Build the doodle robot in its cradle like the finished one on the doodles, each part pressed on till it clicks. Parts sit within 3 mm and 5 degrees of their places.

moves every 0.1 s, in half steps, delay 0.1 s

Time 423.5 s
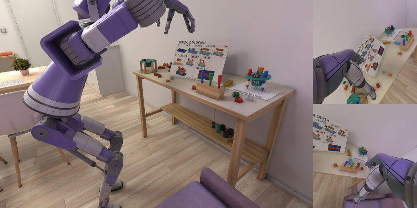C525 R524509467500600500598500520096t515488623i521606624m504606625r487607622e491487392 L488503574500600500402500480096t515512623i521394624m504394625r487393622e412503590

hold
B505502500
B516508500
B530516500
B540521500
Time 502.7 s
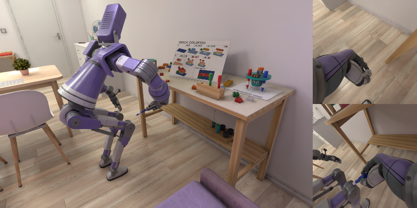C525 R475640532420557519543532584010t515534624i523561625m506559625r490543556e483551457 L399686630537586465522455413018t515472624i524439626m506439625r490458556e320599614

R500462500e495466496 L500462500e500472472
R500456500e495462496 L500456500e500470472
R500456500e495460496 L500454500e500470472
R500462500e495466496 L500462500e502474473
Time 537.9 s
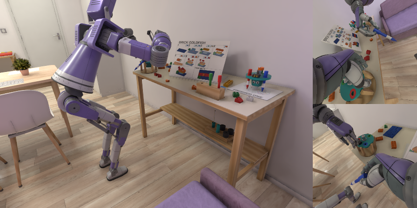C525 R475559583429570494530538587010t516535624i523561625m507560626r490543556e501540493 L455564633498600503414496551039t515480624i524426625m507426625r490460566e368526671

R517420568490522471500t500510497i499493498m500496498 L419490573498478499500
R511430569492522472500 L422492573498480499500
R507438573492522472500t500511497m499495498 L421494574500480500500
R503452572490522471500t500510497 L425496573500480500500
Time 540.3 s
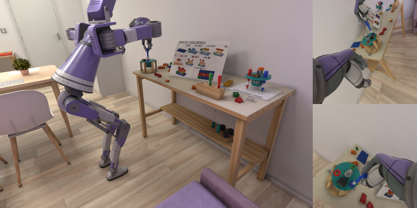C525 R477552635502600497580500560011t515534625i524561625m506560625r490543556e496510557 L408560677500600501401500510039t515480624i524426625m507426625r490460566e319511649

R500566500e504530495
R500552500e503524497
R500538500
R500520500
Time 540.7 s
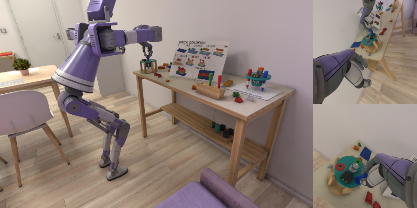C525 R477565635502600497580500560011t515534625i524561625m506560625r490543556e496517557 L408560677500600501401500510039t515480624i524426625m507426625r490460566e319511649

hold
hold
R500498500t500508498i499495499m500497499
R500494500t500503499i500498499m500499499
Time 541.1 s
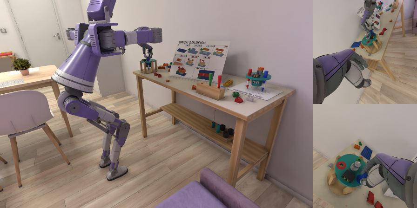C525 R477568635502600497580500560011t515534625i524561625m506560625r490543556e496518557 L408560677500600501401500510039t515480624i524426625m507426625r490460566e319511649

R500484500t500499500i500501500m500501500
R500476500t500499500m500501500
R502470501t500498500i500502500m500502500
R503468503502500501500t500498500i500503500m500503500
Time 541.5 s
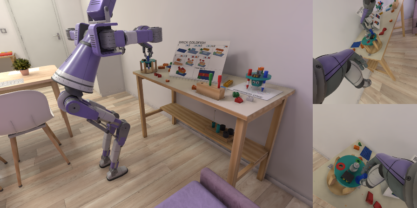C525 R477565635502600497580500560014t515533625i524562625m506561626r490543556e496517557 L408560677500600501401500510039t515480624i524426625m507426625r490460566e319511649

R511476509503500503500t500494500i500505500m500505500r500499502
R520490514506500502500t500495500r500499505
R521500515t500497500i500501500r500499505
R518508512r500499505
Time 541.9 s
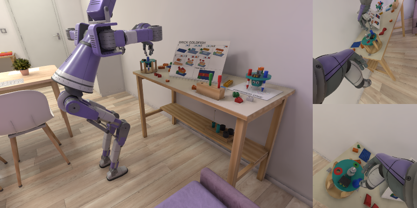C525 R478560637500600499580500560022t515529625i524566625m506565626r490543557e497515556 L408560677500600501401500510039t515480624i524426625m507426625r490460566e319511649

R511512509r500499505
R505514504r500498504
R500516500
R498520499
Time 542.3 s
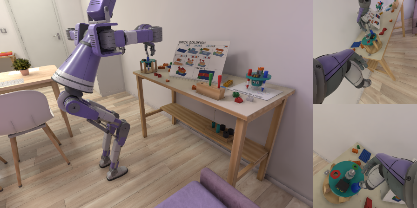C525 R482562639500600500580500560024t515527625i524566625m506567626r490541565e496517556 L408560677500600501401500510039t515480624i524426625m507426625r490460566e319511649

R501528498r500500501e501508498
R501534498t500499500
hold
hold
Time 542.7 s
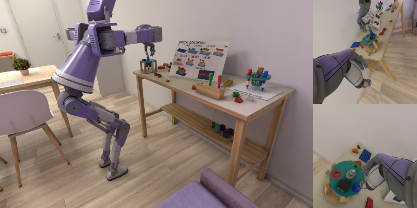C525 R481563639500600501580500560024t514527624i524566625m506567626r490540566e497517556 L408560677500600501401500510039t515480624i524426625m507426625r490460566e319512649

R503532500
Rt502499501
R503528500t502497501i500501500m500501499
R503508500t502497502m500501500
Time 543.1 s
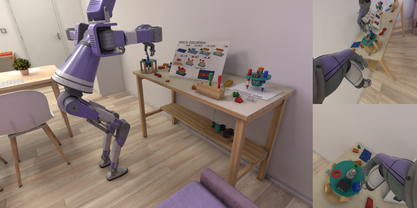C525 R481563639499600501580500560023t514528623i524566625m506567626r490540566e497517556 L408560677500600501401500510039t515480624i524426625m507426625r490460566e319512649

R505482494t502497502
R518460468
R535448438e531470437
R547462417500498500500t499501499e538476412
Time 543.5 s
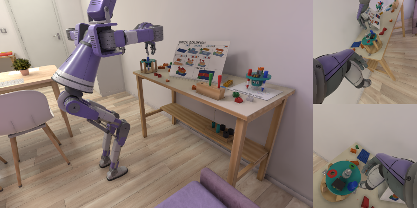C525 R484558635500600500580500560028t516525625i524567625m506568626r490540566e498515553 L408561677500600500401500510039t515480624i524426625m507426625r490460566e319512649

R551478413500498500500
R554490410
R555494408
R554498410e514502398 L500500500
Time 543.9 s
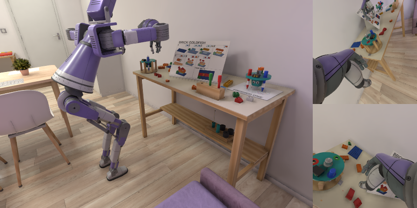C525 R494553618500600501579499561026t515526624i524567625m506568626r490540566e506513533 L408561677500600500401500510039t515480624i524426625m507426625r490460566e319512649

R555498408499498502500e507500391
R555498405e499504388
R554500407e491506391
R555500408498498499500e483504395
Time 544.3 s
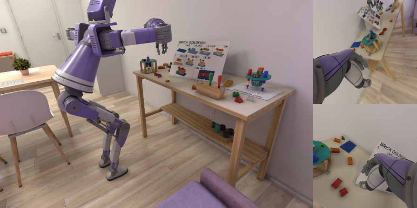C525 R507553595500600501579500562026t515526624i524567625m506568626r490540566e508513510 L408561677500600500401500510039t515480624i524426625m507426625r490460566e319511649

R555498408
R554498407
R555498408
R554500410
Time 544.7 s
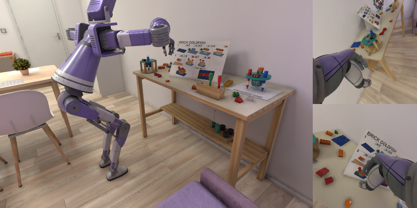C525 R518552578500600500578500562026t515526624i524567625m506568626r490540566e503515487 L408561677500600500401500510039t515480624i524426625m507426625r490460566e319511649

R555500408500498500500
R555498408
R554498410
R555498408
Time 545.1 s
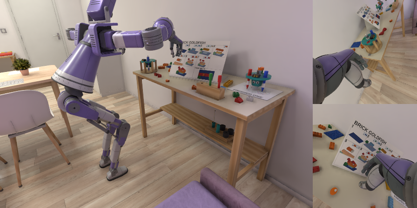C525 R531552556500600501577500563026t515526624i524567625m506568626r490540566e493516470 L408560677500600500401500510039t515480624i524426625m507426625r490460566e319511649

R555498405500498500500
R554498410
R555500408
R555500408
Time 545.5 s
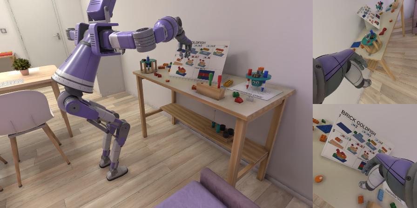C525 R543552536500600501577500564026t515526624i524567625m506568626r490540566e484516459 L408560677500600500401500510039t515480624i524426625m507426625r490460566e319511649

R554498407498498499500
R554498407
R555500408
R554500410500498500500
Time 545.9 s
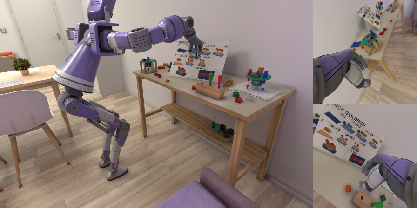C525 R555551515500600500576500565026t515526624i524567625m506568626r490540566e480516455 L408560677500600501401500510039t515480624i524426625m507426625r490460566e319511649

R555500408
R555506408
R549512416
R540518432
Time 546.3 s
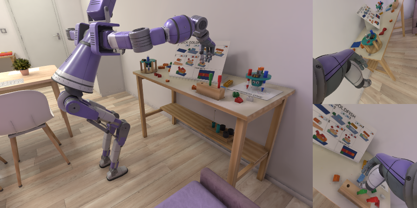C525 R567552496500600501576500565026t515526624i524567625m506568626r490540566e481516456 L408561677500600501401500510039t515480624i524426625m507426625r490460566e319511649

R526520456
R512514479
hold
hold
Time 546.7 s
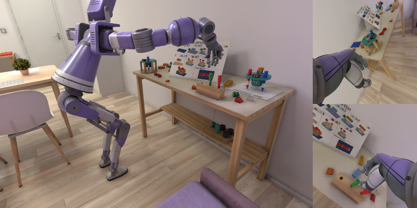C525 R572555488500600501576500566026t515526624i524567625m506568626r490540566e483517458 L408561677500600501401500510039t515480624i524426625m507426625r490460566e319511649

R500500500
R500504500
R500522500
R500542500
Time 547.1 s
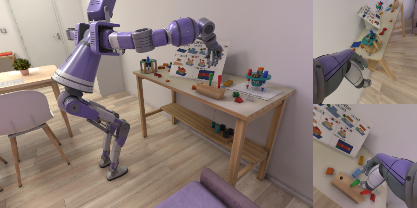C525 R572556488500600500576500565026t515526624i524567625m506568626r490540566e483517458 L408561677500600501401500510039t515480624i524426625m507426625r490460566e319511649

R501552498
R500552497
R498544499
R499532502
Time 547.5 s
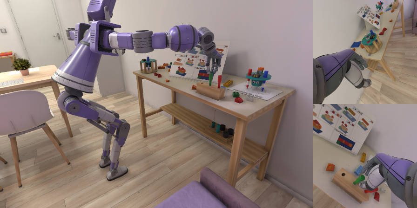C525 R572567487500600500576500565026t515526624i524567625m506568626r490540566e483518458 L408561677500600501401500510039t515480624i524426625m507426625r490460566e319511649

R500516500
R502506501
hold
hold
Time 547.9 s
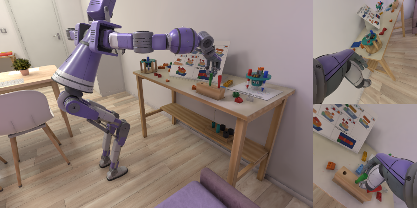C525 R572570488500600500576500565026t515526624i524567625m506568626r490540566e483518458 L408561677500600501401500510039t515480624i524426625m507426625r490460566e319511649

R500500500t500502500i500498500m500497500
R500502500t500505500i500496500m500494500
Ri500496500
Rt500504500i500496500m500494499
Rt500504500i500496500m500494499
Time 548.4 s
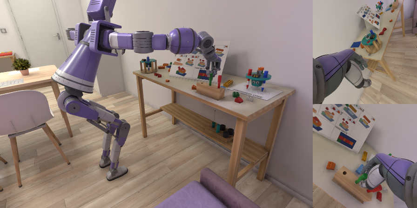C525 R572570488500600500576500565018t515530624i524564625m506563626r490540566e483519458 L408561677500600501401500510039t515480624i524426625m507426625r490460566e319511649

Rt500504500i500496500m500495500
Rt500499500i500495500m500501500
Rt500501500i500499500m500499500
Rt500508498i499498499m500496498r500500499
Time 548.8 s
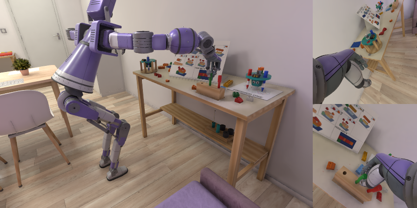C525 R572570488500600500576500565013t515531625i524560626m506559626r490540566e483519458 L408561677500600501401500510039t515480624i524426625m507426625r490460566e319511649

Rt501514496i499497498m500494497r500500497
R500496500t501512497m500495498
R500474500t501511497i499495499r500500497
R499444502i499495499r500500497
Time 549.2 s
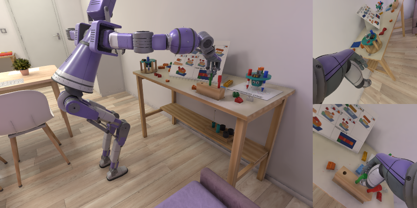C525 R572570488500600500576500565011t515533624i524560625m506559625r490540564e483519458 L408561677500600501401500510039t515480624i524426625m507426625r490460566e319511649

R496418505m500494498r500500497
R491404514r500500497
R480412540500498500500
R466434570499496502500r500501497
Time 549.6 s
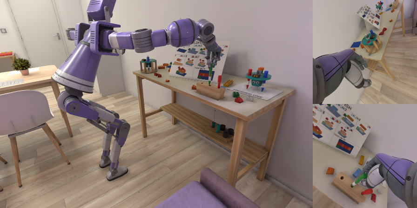C525 R571557488500600501576499565011t515533624i524560625m506559626r490540561e483517458 L408561677500600501401500510039t515480624i524426625m507426625r490460566e319511649

R456454588499494502500t500511497i499494498m500494497
R452472596500494500500t501513496m500493497r500501498
R450486599502494501500t501514495i499493497m499492496r500501499
R450492599502492501500t501515495r500501499
